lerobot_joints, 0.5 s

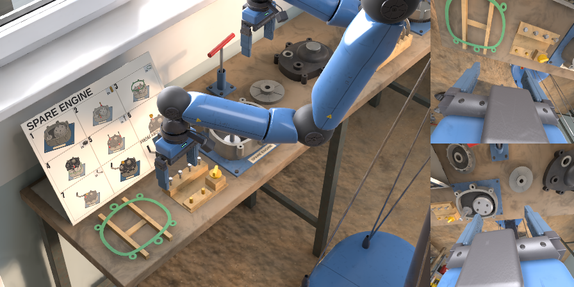R joints -26 27 86 0 -114 26, 534 11 257, 0 0 -100, 0 -100 0, 94. L joints 37 13 94 0 -107 -37, 426 474 180, 0 0 -100, 0 -100 0, 94. Torso joints 830. Base. Camera -386 1312 1402, 46 -55 -70, -77 -64 0
{"right_j1.pos": -26.4, "right_j2.pos": 27.2, "right_j3.pos": 86.4, "right_j4.pos": 0.0, "right_j5.pos": -113.6, "right_j6.pos": 26.4, "right_grip.pos": 100, "left_j1.pos": 36.8, "left_j2.pos": 12.5, "left_j3.pos": 94.3, "left_j4.pos": 0.0, "left_j5.pos": -106.9, "left_j6.pos": -36.8, "left_grip.pos": 100, "t1.pos": 830.4, "forward.pos": 0.0, "left.pos": 0.0, "turn_left.pos": 0.0}

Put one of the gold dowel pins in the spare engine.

{"right_j1.pos": -23.2, "right_j2.pos": 25.2, "right_j3.pos": 88.5, "right_j4.pos": 0.0, "right_j5.pos": -113.9, "right_j6.pos": 27.2, "right_grip.pos": 100, "left_j1.pos": 35.5, "left_j2.pos": 11.7, "left_j3.pos": 91.8, "left_j4.pos": 0.0, "left_j5.pos": -103.6, "left_j6.pos": -50.5, "left_grip.pos": 57, "t1.pos": 830.3, "forward.pos": 1.3, "left.pos": 0.8, "turn_left.pos": 0.2}
